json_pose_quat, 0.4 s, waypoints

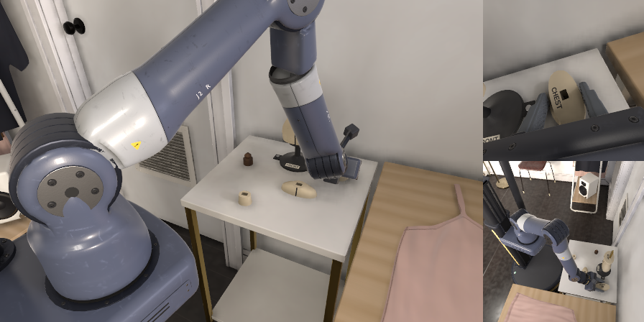R 653 -110 20, 80 17 -57, 21 -98 0, 51. Base. Camera -46 -388 507, 63 57 -54, 64 -76 -5
{"arm": {"position": [0.653, -0.110, 0.020], "rotation": [0.049, -0.881, -0.092, -0.461], "gripper": 0.051}, "base": [0.000, 0.000, 0.000]}

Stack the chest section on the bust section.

{"arm": {"position": [0.656, -0.104, 0.076], "rotation": [0.065, -0.872, -0.126, -0.469], "gripper": 0.047}}
